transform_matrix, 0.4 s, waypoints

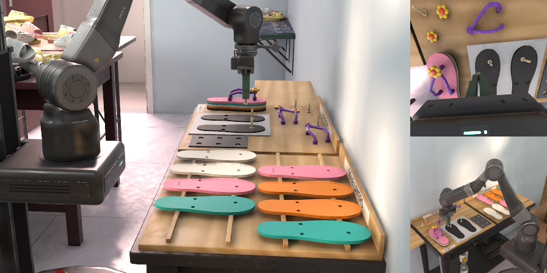R 498 319 83, 0 0 -100, 0 -100 0, 4. Base. Camera 531 -1320 459, -9 95 -30, 100 9 -1
matrix: 1.000 -0.004 0.003 0.498 -0.004 -1.000 0.002 0.319 0.003 -0.002 -1.000 0.083; gripper: 0.004
base: 0.000 0.000 0.000

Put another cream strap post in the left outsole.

matrix: 1.000 -0.004 -0.001 0.443 -0.004 -1.000 0.002 0.311 -0.001 -0.002 -1.000 0.069; gripper: 0.000
